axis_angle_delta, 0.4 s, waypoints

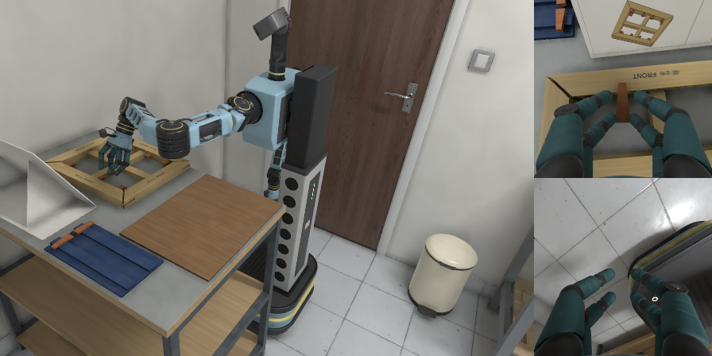R 150 -281 373, 0 0 -100, -83 56 0, 20, tips 19 -18 131, 19 18 131, -19 18 131, -19 -18 131. L 397 513 915, 4 54 -84, 100 -9 -1, 27, tips 19 22 131, 19 -22 131, -19 -16 133, -19 16 133. Base. Camera -586 1259 1634, 38 -76 -53, -87 -49 8

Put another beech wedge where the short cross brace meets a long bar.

right position: 0.0 0.0 0.0; gripper: 2.0; thumb: 0.0 0.0 0.0; index: 0.0 0.0 0.0; middle: 0.0 0.0 0.0; ring: 0.0 0.0 0.0
left position: 2.6 -1.9 -2.6; rotation: -0.62 -0.47 0.63 1.1; gripper: 2.7; index: 0.0 0.0 0.0; middle: 0.0 1.3 -0.4; ring: 0.0 -1.3 -0.4
base: 0.0 0.0 0.0
